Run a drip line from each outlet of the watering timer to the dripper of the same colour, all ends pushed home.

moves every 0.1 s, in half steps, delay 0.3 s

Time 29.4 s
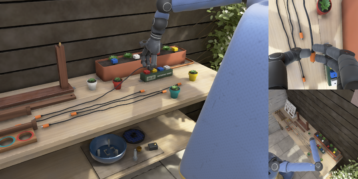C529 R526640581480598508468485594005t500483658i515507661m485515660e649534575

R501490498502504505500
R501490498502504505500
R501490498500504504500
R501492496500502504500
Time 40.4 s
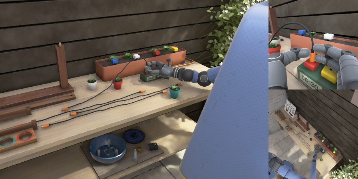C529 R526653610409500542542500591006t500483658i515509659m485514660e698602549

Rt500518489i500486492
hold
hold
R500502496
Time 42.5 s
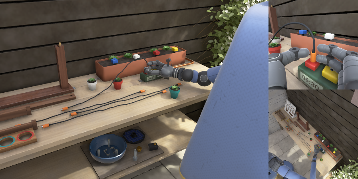C529 R525653609409501542542500591022t500477659i515522660m485519659e698602549

R540496479m500504501
R527496487
R509496493m500501500
Rm500499500
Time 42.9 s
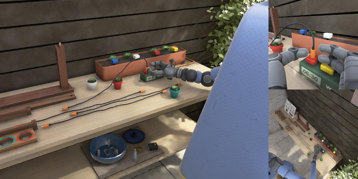C529 R531653607409501542542500591025t500476658i515522660m485525660e701598548

Rm500498500
Rm500497500
R501492498m500497500e497492503
R501482498m500497500e497482503
R501468498e498476499
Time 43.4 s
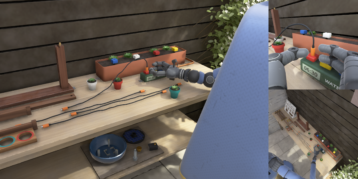C529 R533653606409500542542500591025t500476658i515522660m485525660e703595548

R500462496e499468497
R500452496e500458500
R501444498e502452501
R501446498e502454501
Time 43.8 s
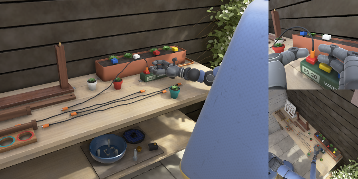C529 R533648606409500542542501591023t500476658i515522660m485522660e702589548

R501454498e500460500
R501458498e498464499
R499456497e498462499
R500454496e498460499
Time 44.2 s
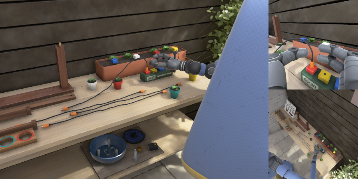C529 R533637606409500542542501591023t500476658i515522660m485522660e703579548

R501452496e500458500
R501454498e500462500
R499460497e498466499
R499456497e498462499
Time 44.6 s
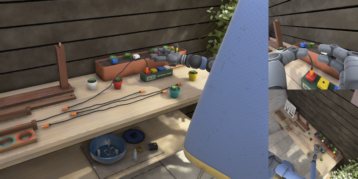C529 R533629606409500542542501591023t500476658i515522660m485522660e703572548

R501454498e498460499
R501454496e500460500
R501458496e500464500
R499462497e498468499
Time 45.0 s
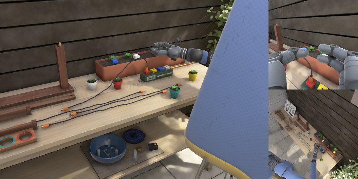C529 R533620606409500542542501591023t500476658i515522660m485522660e703563548

R499458497e498464499
R501456496e500462500
R501460496e500466500
R499470497e498474499
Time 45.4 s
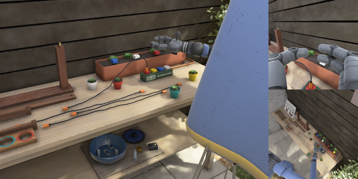C529 R533611606409500542542501591023t500476658i515522660m485522660e703554548

R499480497e496482499
hold
hold
hold
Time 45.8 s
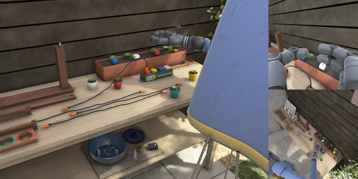C529 R533603606409500542542501591023t500476658i515522660m485522660e703546548

R501492498
hold
R499496491501500498500
R495504474503500488500
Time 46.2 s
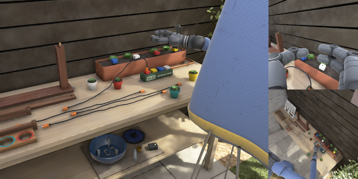C529 R533603606409500542542501591023t500476658i515522660m485522660e702545548

R489514457503498475500
R482532441505496455500
R479548434505492438500
R482548441505488438500
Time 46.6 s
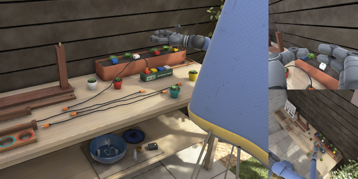C529 R533604604409503542542498591023t500476658i515522660m485522660e703544548

R487542456503486443500
R490538466501486447500
R490538466501484447500
R489538468499480448500
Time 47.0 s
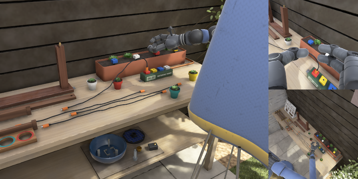C529 R529614591415536538532480593023t500476658i515522660m485522660e702537551

R489536472497480452500
R489538474496478451500
R488540472496478449500e393550538
R487546473493474448500
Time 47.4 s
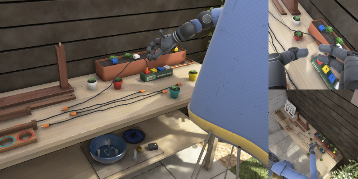C529 R527625584433569527508470595023t500476658i515522660m485522660e691544556

R484552470489470446500
R485556468487468446500
R485550473488472453500
R487542478490480464500e388518517
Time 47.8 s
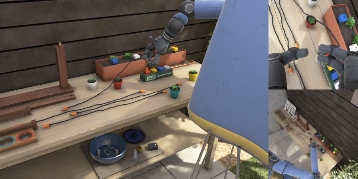C529 R525636578457590513480476595023t500476658i515522660m485522660e666555564

R490536481491484473500e411490519
R492536482490484475500e416468523
R493536484490484477500e413456524
R492538486491484479500e417460519
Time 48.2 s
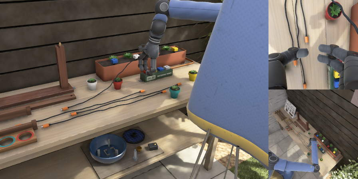C529 R523646574482598501459492591023t500476658i515522660m485522660e646560568

R495540490490486481500e425474511
R497532492492490486500e445488504
hold
R501498496501500498500
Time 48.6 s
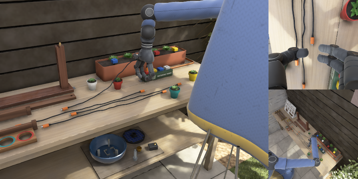C529 R522655570499600492447506585023t500476658i515522660m485522660e628552573

hold
hold
R493512491500498500500e487496501
R485528483e475486503
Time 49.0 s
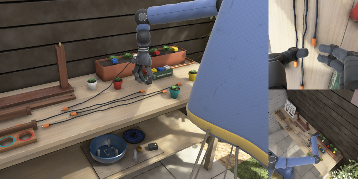C529 R522659570506599489445513582023t500476658i515522660m485522660e621550574

R479542481502498501500e467486502
R479550481e461486502
R489546485502498501500e465488501
R495530491e481498499
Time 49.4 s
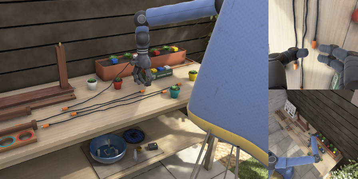C529 R520663568507599489444513582023t500476658i515522660m485522660e618548574

R500516496
hold
hold
Rt500503500i500497501m500498501
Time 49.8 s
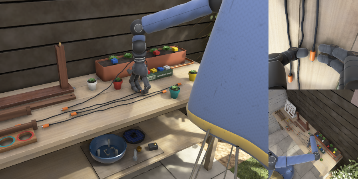C529 R517673566507599490443512581023t500476658i515521659m485521659e611546575

R503502497t500504500m500497501
Rt500504500i500497501
Rt500504500i500496501m500497501
Rt500504500i500496501m500497501
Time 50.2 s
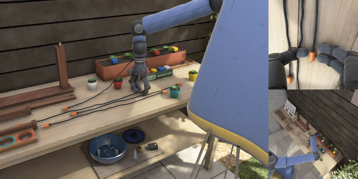C529 R517673566506599491443511581021t500477659i515521659m485520659e611546575

Ri500496501m500497501
Rt500504500i500496501m500497501
Rt500498500i500496501m500502501
Ri500496501
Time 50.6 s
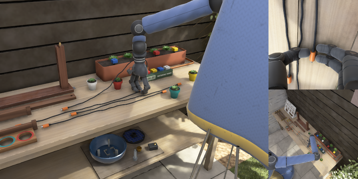C529 R517673566506599491443511581012t500482659i515516659m485517659e612546575

Ri500495500
Ri500496500
Ri500496501
Ri500496501
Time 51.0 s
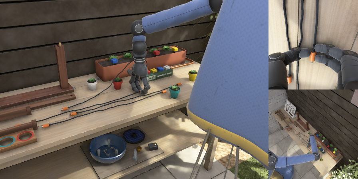C529 R517673566506599490443511581010t500481659i515512660m485516659e612546575

Rt500505498i500499499m500500501
Rt500512494i500493496m500494498
Rt500519489i500488492m500488494
Rt500519488i500486491m500486493
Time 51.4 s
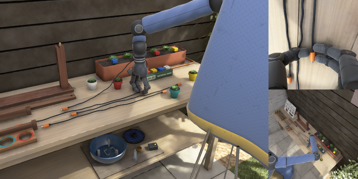C529 R517673566506599490443511581010t500480659i515508660m485516658e612546575

R503492497t500518489
R503482497m500486494
R501468496
R500458496i500485491
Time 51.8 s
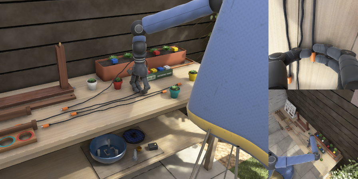C529 R517673566506599490443511581005t500485657i515508659m485515658e612546575

R499454497e497470507
R499458497e492456510
R501474498e489470506
R501490496
